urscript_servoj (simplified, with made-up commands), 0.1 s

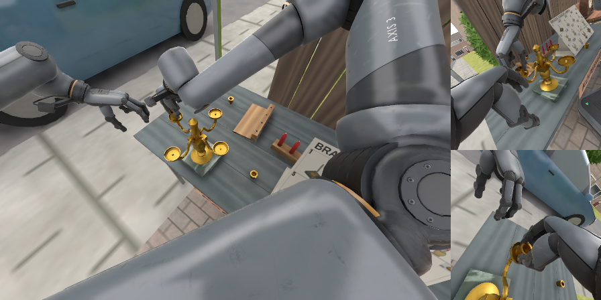R joints 108 58 -110 124 56 -48 88, 543 -9 210, -1 0 -100, 95 32 -1, 18, tips 17 30 123, 25 65 125, 6 64 124, -13 40 59. L joints 74 63 -69 85 141 -72 -59, 553 129 205, -26 -19 -95, 0 98 -20, 67, tips 17 -5 124, 27 -88 125, 6 -88 125, -13 -41 67. Torso joints 602. Base. Head -23 59. Camera 113 -26 600, 47 -20 -86, -39 -92 0
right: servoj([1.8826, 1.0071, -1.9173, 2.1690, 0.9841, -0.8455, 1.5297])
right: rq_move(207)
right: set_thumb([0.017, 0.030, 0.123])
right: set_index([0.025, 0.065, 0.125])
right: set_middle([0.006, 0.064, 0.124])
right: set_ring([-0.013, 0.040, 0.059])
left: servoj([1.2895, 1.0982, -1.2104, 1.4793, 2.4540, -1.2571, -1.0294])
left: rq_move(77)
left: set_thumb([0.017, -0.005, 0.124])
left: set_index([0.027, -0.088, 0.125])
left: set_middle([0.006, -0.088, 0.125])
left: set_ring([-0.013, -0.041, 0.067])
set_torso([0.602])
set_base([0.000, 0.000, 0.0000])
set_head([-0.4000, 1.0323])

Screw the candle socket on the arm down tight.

right: servoj([1.8836, 0.9474, -1.8872, 2.1641, 1.0025, -1.0167, 1.7460])
right: rq_move(247)
right: set_thumb([0.020, 0.059, 0.111])
right: set_index([0.024, 0.047, 0.119])
right: set_middle([0.006, 0.049, 0.118])
right: set_ring([-0.013, 0.041, 0.057])
left: servoj([1.2889, 1.0996, -1.2100, 1.4804, 2.4546, -1.2571, -1.0302])
left: rq_move(76)
